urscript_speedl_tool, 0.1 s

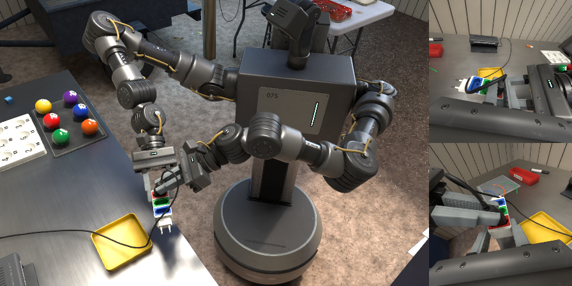R -139 703 537, 20 50 -84, -97 0 -23, 41. L -132 658 534, -85 49 -20, -23 0 97, 13. Camera 1696, 0 69 72, 100 0 0

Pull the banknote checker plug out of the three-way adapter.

speedl(in_tool([0.000, 0.000, 0.000, 0.00, 0.00, 0.00]), a=5) # right
rq_move(182) # right
speedl(in_tool([0.015, 0.005, 0.011, 0.00, -0.06, 0.02]), a=5) # left
rq_move(255) # left
